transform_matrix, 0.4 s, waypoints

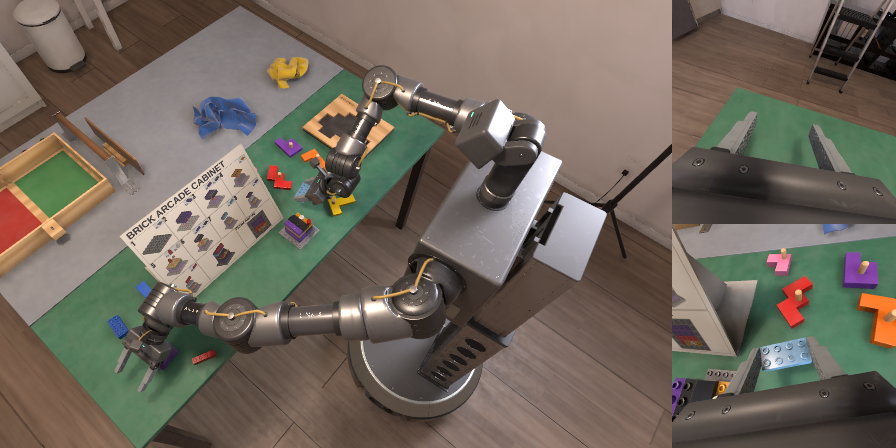R 579 -42 61, 70 8 -71, 13 -99 1, 62. L 604 694 80, 1 84 -54, 100 -1 0, 73. Base. Camera 67 609 1297, 25 -43 -87, -84 -55 3
right matrix: 0.701 0.127 0.702 0.579 0.095 -0.992 0.085 -0.042 0.707 0.007 -0.707 0.061; gripper: 0.062
left matrix: 0.008 1.000 0.007 0.604 0.545 -0.010 0.839 0.694 0.839 -0.003 -0.545 0.080; gripper: 0.073
base: 0.000 0.000 0.000

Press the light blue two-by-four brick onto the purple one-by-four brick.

right matrix: 0.591 0.549 0.591 0.575 0.387 -0.836 0.389 0.004 0.708 -0.001 -0.706 0.101; gripper: 0.053
left matrix: 0.008 1.000 0.007 0.604 0.544 -0.010 0.839 0.694 0.839 -0.003 -0.544 0.080
